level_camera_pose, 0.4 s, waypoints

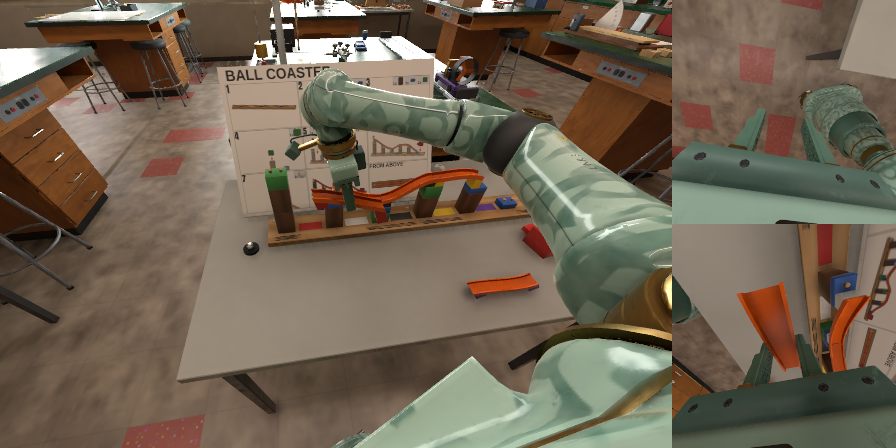R 28 361 421, 19 98 2, -15 1 99, 32. L -444 370 28, 0 100 1, 100 0 7, 50. Base. Head -29 46. Camera 1331, 0 72 69, 100 0 0
R507590355519598502485501599032 L389593257500600501600500507050 B500500500 E500500

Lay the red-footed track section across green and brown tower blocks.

R482575376494600499485500599019
